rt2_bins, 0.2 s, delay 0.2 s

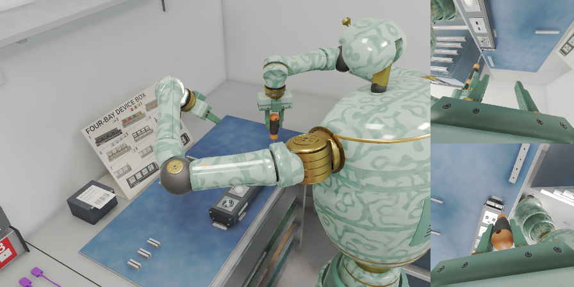R 430 48 212, 1 0 -100, -52 -86 0, 33. L 512 255 285, 12 -67 -73, 98 17 0, 55. Base. Camera -416 778 904, 72 -41 -56, -54 -84 -8

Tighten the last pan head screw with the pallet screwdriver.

0 127 128 128 128 128 46 255 128 128 128 128 128 128 127 128 128 128
